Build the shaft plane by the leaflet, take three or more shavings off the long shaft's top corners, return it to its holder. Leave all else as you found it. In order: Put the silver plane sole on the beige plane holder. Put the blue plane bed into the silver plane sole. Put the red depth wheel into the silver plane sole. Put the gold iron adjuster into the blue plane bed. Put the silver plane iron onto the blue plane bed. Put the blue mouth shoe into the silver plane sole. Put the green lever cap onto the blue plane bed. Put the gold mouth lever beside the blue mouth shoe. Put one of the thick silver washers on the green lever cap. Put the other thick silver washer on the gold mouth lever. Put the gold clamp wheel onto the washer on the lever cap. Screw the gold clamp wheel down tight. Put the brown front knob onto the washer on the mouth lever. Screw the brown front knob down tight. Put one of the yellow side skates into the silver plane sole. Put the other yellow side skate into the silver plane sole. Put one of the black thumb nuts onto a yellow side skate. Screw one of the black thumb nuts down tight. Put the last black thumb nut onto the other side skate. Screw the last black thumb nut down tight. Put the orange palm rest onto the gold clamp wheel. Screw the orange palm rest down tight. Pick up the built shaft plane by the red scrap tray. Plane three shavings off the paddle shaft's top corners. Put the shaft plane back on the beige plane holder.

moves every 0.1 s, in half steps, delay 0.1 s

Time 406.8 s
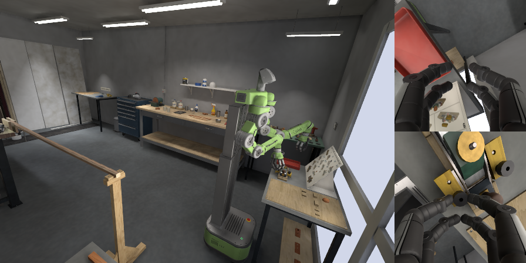C518 R688680578512597480544476413019t518483646i518518646m482508643r482493643e617628548 L772658644500600500589500546026t518521646i518479647m482479647r482521647e701622634

R497500502505524497500
R496500500502506499500
hold
hold
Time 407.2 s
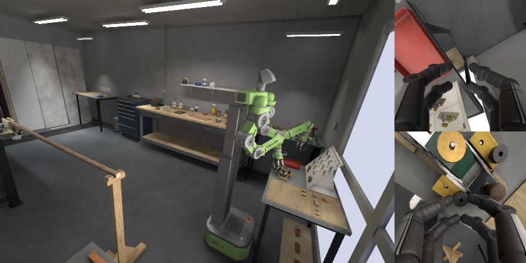C518 R688680579510598483521481404019t517483647i518518646m482508643r482493644e617630547 L772658644499600500589500546026t518521646i518479647m482479647r482521647e701622634

Rt501515494i500480492m500490495r500510495
Rt501524488i500467483m500478487r500522486
Rt501529484i499460477m500472482r500528481
hold
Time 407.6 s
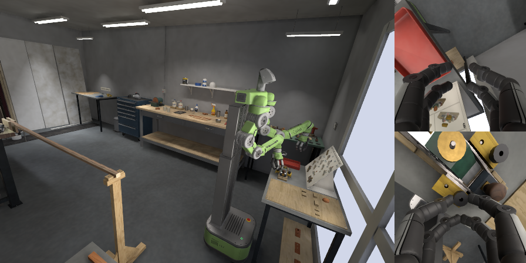C518 R688680579510598483521481404017t517485646i518518646m482505642r482495642e617630547 L772658644499600500589500546026t518521646i518479647m482479647r482521647e701622634

R497498499502508499500t501528485i499460476
R496498500505522497500i499460476
R497498502506534494500i499460476
R496498505508540493500
